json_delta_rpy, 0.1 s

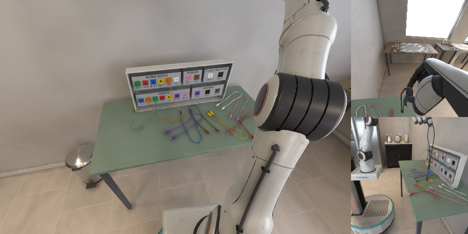R 626 -415 507, 45 -14 -88, -30 -95 0, 0, tips 25 57 155, 27 74 157, 9 64 89, -14 61 79, -31 59 72. Base. Camera 23 147 731, 71 -7 -70, -10 -100 0

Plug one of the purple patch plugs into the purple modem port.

{"arm": {"position": {"x": -3.1, "y": 19.0, "z": -3.3}, "rotation": {"roll": -0.1, "pitch": -0.1, "yaw": 0.5}}}
